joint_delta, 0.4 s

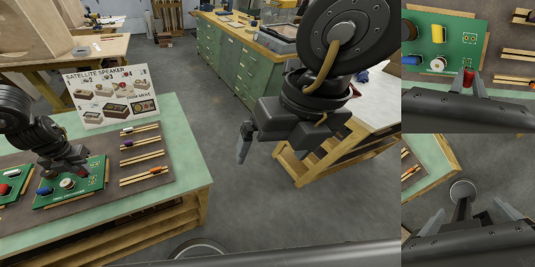R joints 139 29 -82 143 -66 49 -141, 277 -154 344, 0 0 -100, 0 -100 0, 110. L joints 113 59 -121 125 -74 3 -18, 410 389 99, 0 0 -100, 15 -99 0, 20. Torso joints 811. Base. Camera 128 -6 585, 66 -5 -75, -8 -100 0

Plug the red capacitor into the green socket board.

R501500500499500501499500 L492500476493522479556480 B500500500
